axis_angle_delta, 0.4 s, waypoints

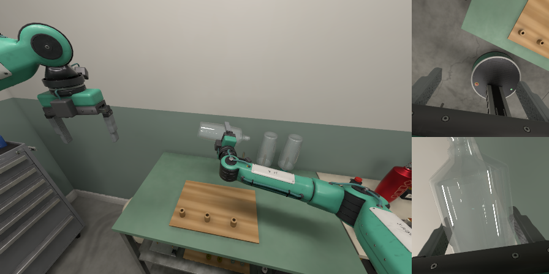R 757 -123 334, 99 -5 11, 12 21 -97, 81. L 514 274 479, 0 0 -100, 0 -100 0, 110. Base. Camera 146 -5 705, 84 -5 -54, -6 -100 0

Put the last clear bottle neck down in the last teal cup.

right position: 2.2 -4.6 2.5; rotation: 0.85 -0.15 -0.51 29.6; gripper: 6.6
left position: 0.0 0.0 0.0
base: 0.0 0.0 0.0
